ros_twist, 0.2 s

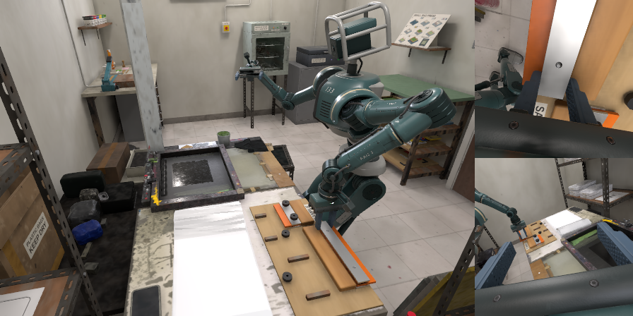R 467 -229 375, 7 100 -7, 100 -8 -5, 110. L 182 484 41, 0 1 -100, 96 29 0, 34. Base. Camera 406 1254 701, 7 -88 -47, -100 -7 -2

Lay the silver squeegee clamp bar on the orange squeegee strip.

right_twist: {linear: {x: 0.000, y: 0.000, z: 0.000}, angular: {x: 0.00, y: 0.00, z: 0.00}}
right_gripper: {position: 0.110}
left_twist: {linear: {x: 0.001, y: -0.002, z: -0.003}, angular: {x: 0.00, y: 0.00, z: 0.00}}
left_gripper: {position: 0.000}
cmd_vel: {linear: {x: 0.000, y: 0.000}, angular: {z: 0.00}}
